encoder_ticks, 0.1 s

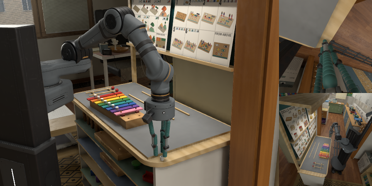R joints 31 73 55 87 -13 43 -149, 89 -493 37, -1 0 -100, 57 -82 -1, 24. Torso joints 763. Base. Camera -839 -883 586, 85 43 -31, 44 -90 -4
2399,2879,2676,3042,1905,2542,350,24,763,0,0,2048

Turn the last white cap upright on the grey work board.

2398,2879,2682,3039,1911,2535,350,24,763,0,0,2048
